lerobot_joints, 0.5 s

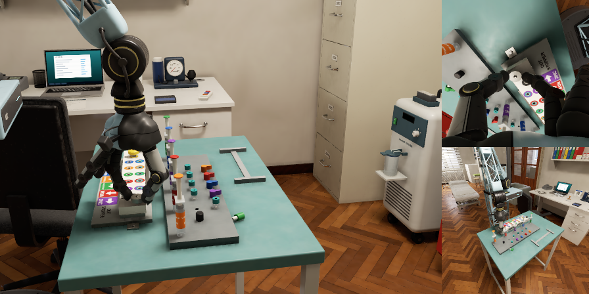R joints 69 33 32 123 -33 32 -152, 454 -360 62, 0 0 -100, -76 65 0, 25, tips 0 -25 176, 30 122 159, 0 23 178, -30 123 159. Torso joints 522. Camera 394 -1228 466, 25 91 -34, 96 -27 -1
{"j1.pos": 68.8, "j2.pos": 33.3, "j3.pos": 31.9, "j4.pos": 123.1, "j5.pos": -33.4, "j6.pos": 32.4, "j7.pos": -152.0, "grip.pos": 16, "thumb_x.pos": 0.0, "thumb_y.pos": -24.9, "thumb_z.pos": 175.6, "index_x.pos": 30.3, "index_y.pos": 122.5, "index_z.pos": 159.0, "middle_x.pos": 0.0, "middle_y.pos": 23.4, "middle_z.pos": 178.2, "ring_x.pos": -30.3, "ring_y.pos": 122.7, "ring_z.pos": 158.8, "t1.pos": 522.4}

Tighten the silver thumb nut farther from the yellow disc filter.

{"j1.pos": 63.2, "j2.pos": 31.7, "j3.pos": 25.1, "j4.pos": 123.1, "j5.pos": -26.8, "j6.pos": 30.2, "j7.pos": -131.0, "grip.pos": 4, "thumb_x.pos": 0.0, "thumb_y.pos": -14.3, "thumb_z.pos": 171.7, "index_x.pos": 30.3, "index_y.pos": 117.0, "index_z.pos": 163.7, "middle_x.pos": 0.0, "middle_y.pos": 5.9, "middle_z.pos": 171.5, "ring_x.pos": -30.3, "ring_y.pos": 114.8, "ring_z.pos": 164.6, "t1.pos": 522.4}
